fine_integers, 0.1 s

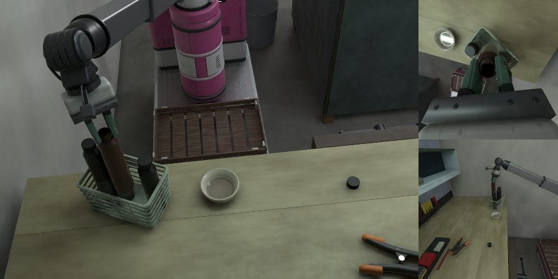R 1066 -188 317, 31 15 -94, 43 -90 0, 25. Camera 1716 48 1015, -65 -2 -76, 6 99 -8
106638,-18811,31654,-29428,-6649,-5184,2534

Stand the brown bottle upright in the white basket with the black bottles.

106851,-18895,27157,-29428,-6648,-5185,1746
